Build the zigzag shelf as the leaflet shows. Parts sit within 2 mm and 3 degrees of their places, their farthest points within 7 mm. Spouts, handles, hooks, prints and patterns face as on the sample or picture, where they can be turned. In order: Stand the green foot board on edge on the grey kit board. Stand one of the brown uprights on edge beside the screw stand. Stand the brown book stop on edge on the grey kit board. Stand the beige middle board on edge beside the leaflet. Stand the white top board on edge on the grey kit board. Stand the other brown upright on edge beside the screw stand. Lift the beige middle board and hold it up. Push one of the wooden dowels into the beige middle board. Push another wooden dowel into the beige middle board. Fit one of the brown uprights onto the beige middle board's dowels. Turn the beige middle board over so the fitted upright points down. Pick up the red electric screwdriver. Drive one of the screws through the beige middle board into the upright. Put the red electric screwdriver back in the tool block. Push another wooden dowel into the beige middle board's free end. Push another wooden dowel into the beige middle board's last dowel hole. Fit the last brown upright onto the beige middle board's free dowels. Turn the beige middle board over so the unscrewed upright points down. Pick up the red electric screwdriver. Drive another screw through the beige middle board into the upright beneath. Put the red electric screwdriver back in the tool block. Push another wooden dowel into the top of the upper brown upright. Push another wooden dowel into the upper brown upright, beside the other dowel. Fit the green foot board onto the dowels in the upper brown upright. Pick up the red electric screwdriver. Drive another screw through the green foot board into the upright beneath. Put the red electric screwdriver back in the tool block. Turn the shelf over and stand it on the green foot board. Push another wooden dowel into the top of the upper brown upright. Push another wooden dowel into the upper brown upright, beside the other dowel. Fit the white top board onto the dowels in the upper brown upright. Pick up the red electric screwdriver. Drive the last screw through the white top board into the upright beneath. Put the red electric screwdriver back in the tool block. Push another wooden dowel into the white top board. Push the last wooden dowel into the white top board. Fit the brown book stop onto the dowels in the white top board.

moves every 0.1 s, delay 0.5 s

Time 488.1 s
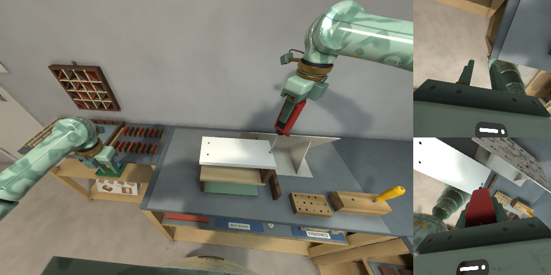C546 R562573341500600501581499559042e611522286 L408629326500600500600500493036e381583260 E505546

R500510500
R499510500
R499510500
R499510500
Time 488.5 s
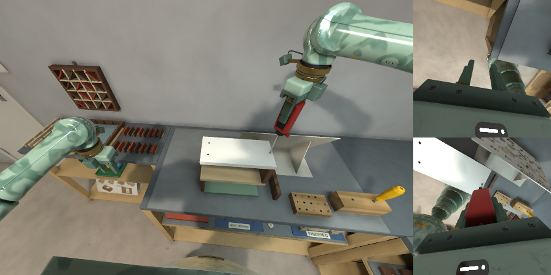C546 R562574342501600502581498559042e611522287 L408629327500600500600500493036e381583261 E505546

R499510500
R499510500
R499511500
hold
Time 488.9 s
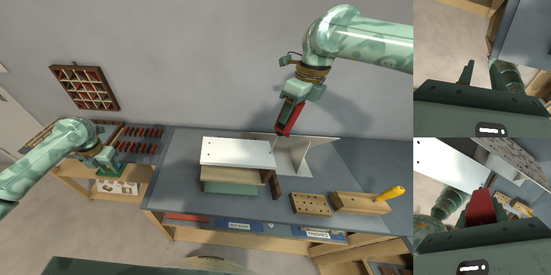C546 R562574342502600501581498559042e611523287 L408629327500600500600500493036e381583261 E505546

hold
R499510500
R499511500
hold
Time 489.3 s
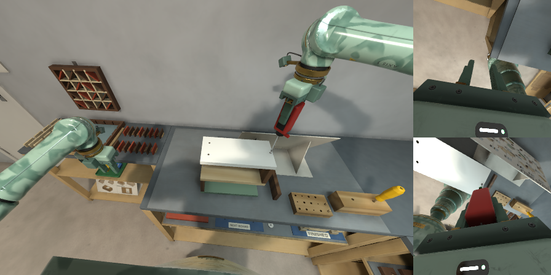C546 R563575342502600501580498559042e611523287 L408629327500600500600500493036e381583261 E505546

hold
R498510500
R499511500
hold
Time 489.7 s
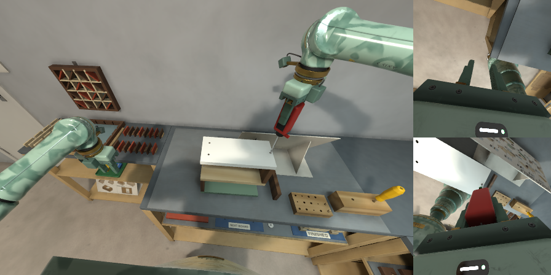C546 R563575342502600501580498560042e611523287 L408629327500600500600500493036e381583261 E505546

hold
R498510500
R498511500
hold
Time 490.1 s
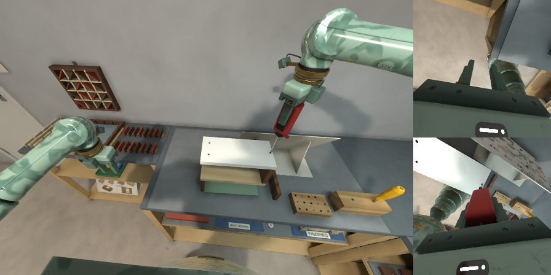C546 R563575342502600501580498560042e611523287 L408629327500600500600500493036e381583261 E505546

hold
R499511500
hold
hold
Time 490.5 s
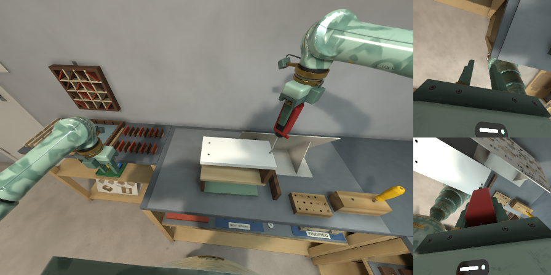C546 R562576342502600501580498560042e611523287 L408629327500600500600500493036e381583261 E505546

hold
R499511500
hold
hold
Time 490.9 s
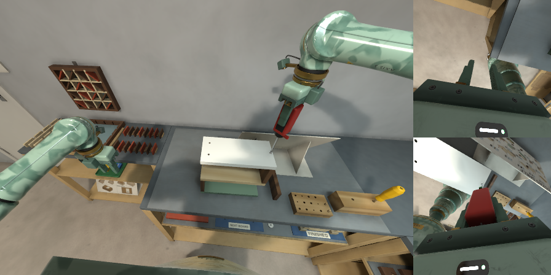C546 R563576342502600501580498560042e611524287 L408629327500600500600500493036e381583261 E505546

R499511500
hold
hold
R499511500
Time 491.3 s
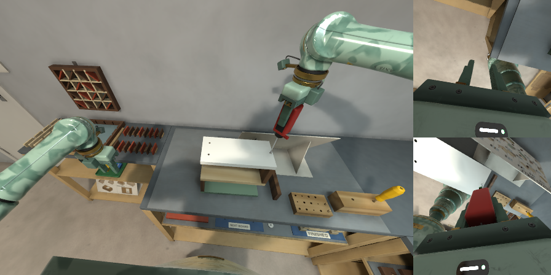C546 R563576342502600502580498560042e611524287 L408629327500600500600500493036e381583261 E505546

hold
R499511500
hold
R499511500
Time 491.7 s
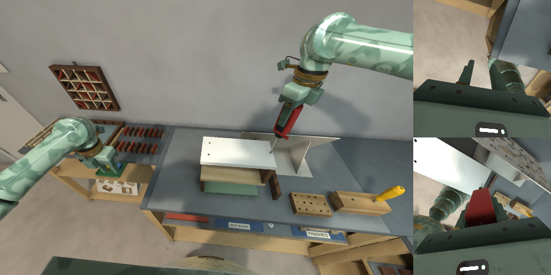C546 R563577342502600502580498560042e611524287 L408629327500600500600500493036e381583261 E505546

hold
R499511500
R499511500
hold
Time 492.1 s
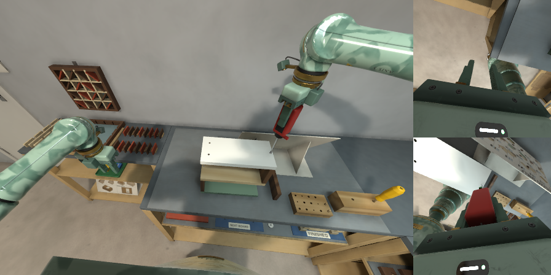C546 R563577342502600502580498560042e611524287 L408629327500600500600500493036e381583261 E505546

R499511500
hold
R499511500
R499512500
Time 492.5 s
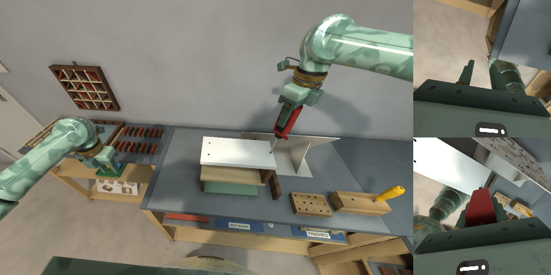C546 R563577342502600502580498560042e611525287 L408629327500600500600500493036e381583261 E505546

hold
R499511500499502502500
hold
R499511500
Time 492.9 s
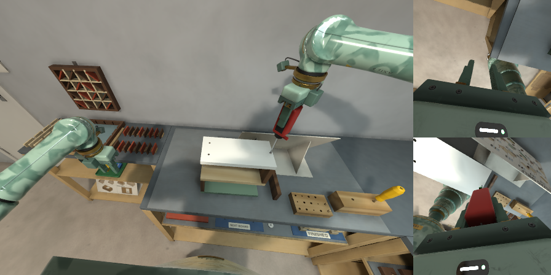C546 R563578342502600502580498560042e611525287 L408629327500600500600500493036e381583261 E505546

hold
hold
hold
hold
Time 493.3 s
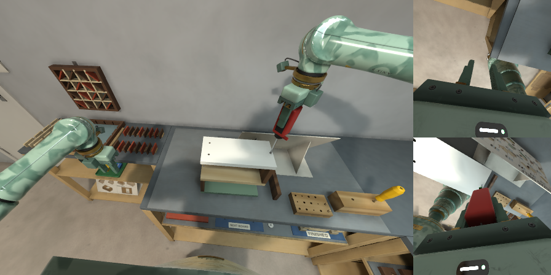C546 R563578342502600501580498560042e611525288 L408629327500600500600500493036e381583261 E505546

R499511500
hold
R499511500
R499512500
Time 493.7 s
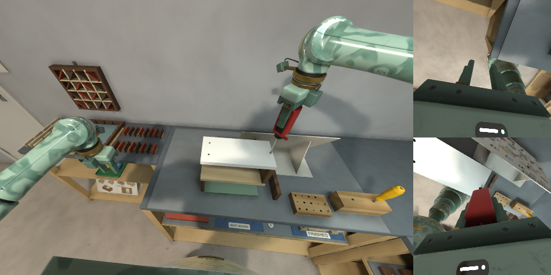C546 R562578342502600502580498560042e611525288 L408629327500600500600500493036e381583261 E505546

hold
hold
hold
hold
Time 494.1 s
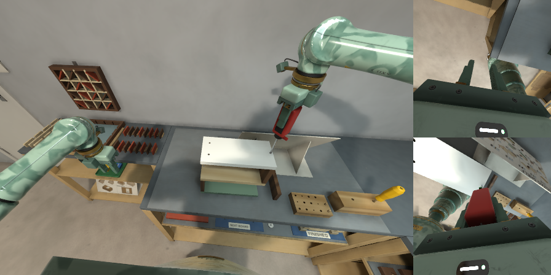C546 R562578342502600502580498560042e611525288 L408629327500600500600500493036e381583261 E505546

hold
hold
R500512500
hold
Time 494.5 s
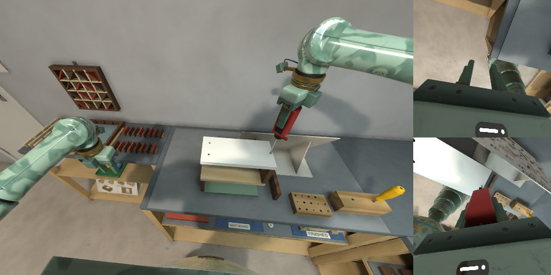C546 R562578342502600502580497560042e611525288 L408629327500600500600500493036e381583261 E505546

hold
hold
hold
hold
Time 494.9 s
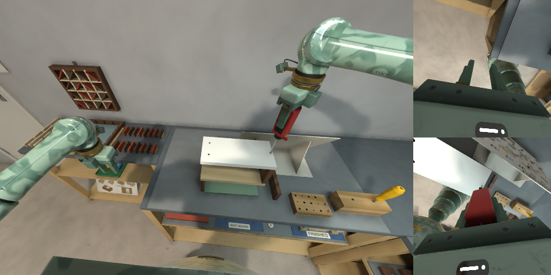C546 R562579342502600502580497560042e611525288 L408629327500600500600500493036e381583261 E505546

R499512499
hold
R499511500
hold
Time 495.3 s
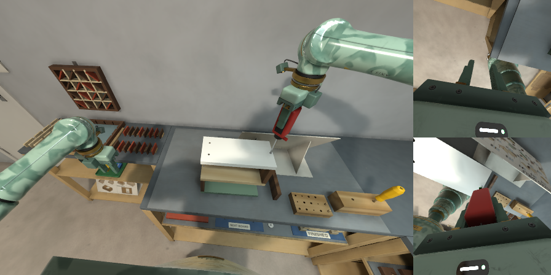C546 R562579342502600502580498560042e611525288 L408629327500600500600500493036e381583261 E505546

hold
hold
hold
R500512499
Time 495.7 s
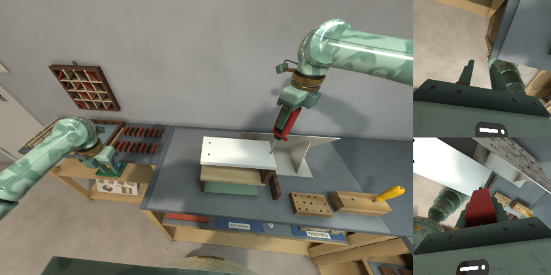C546 R562579342502600502580497560042e611525288 L408629327500600500600500493036e381583261 E505546

hold
hold
R499511500
hold
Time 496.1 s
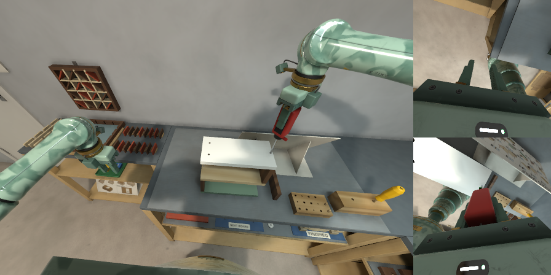C546 R562579342502600502580497560042e611525288 L408629327500600500600500493036e381583261 E505546

hold
hold
R500512500
hold
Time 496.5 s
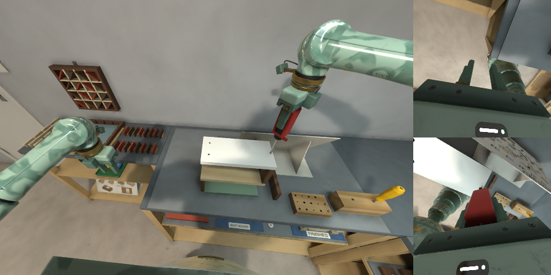C546 R562579342502600502580497560042e611526288 L408629327500600500600500493036e381583261 E505546

hold
hold
hold
hold
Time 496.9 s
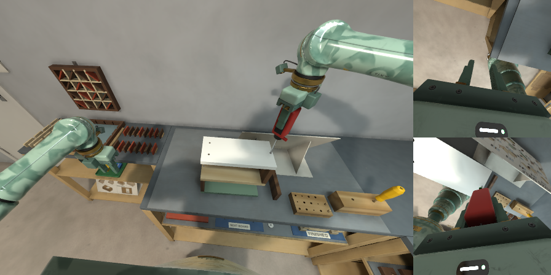C546 R562579342502600502580497560042e611526288 L408629327500600500600500493036e381583261 E505546

hold
hold
hold
hold
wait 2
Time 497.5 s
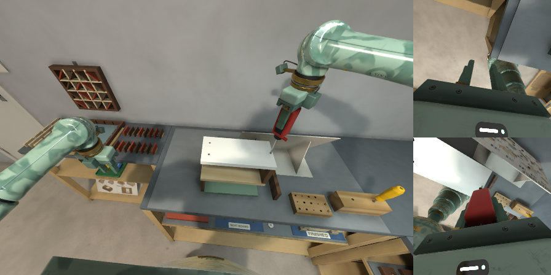C546 R562579342502600502580497561042e611526288 L408629327500600500600500493036e381583261 E505546

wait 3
R499507499
R499502499
R500493499
R501484499
R501477498
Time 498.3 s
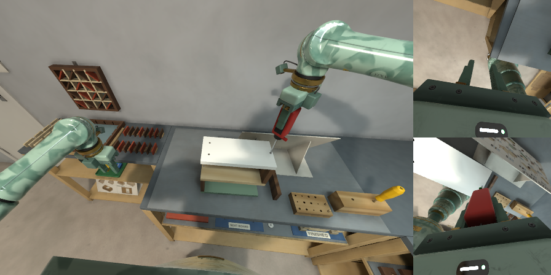C546 R562579342502600502580497560042e611526288 L408629327500600500600500493036e381583261 E505546

R500475498
R499484498
hold
R500499500
